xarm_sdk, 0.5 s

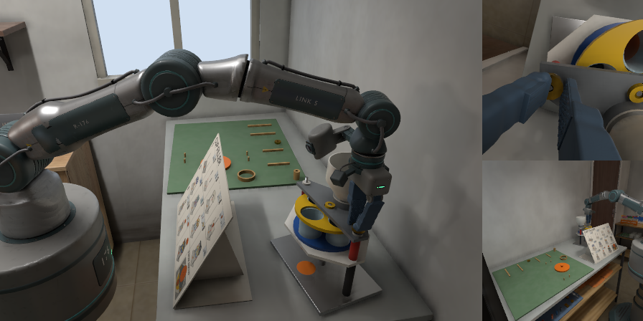R 759 -165 228, 0 -2 -100, -6 100 -1, 15. Base. Camera 424 -748 733, 12 86 -49, 99 -15 -1
arm.set_servo_cartesian([759.1, -165.1, 228.5, -179.1, -0.2, -176.4])
arm.set_gripper_position(140)
base.move(0.0, 0.0, 0.0)

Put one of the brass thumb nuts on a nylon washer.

arm.set_servo_cartesian([767.4, -167.8, 221.9, -179.9, -0.1, -210.8])
arm.set_gripper_position(225)
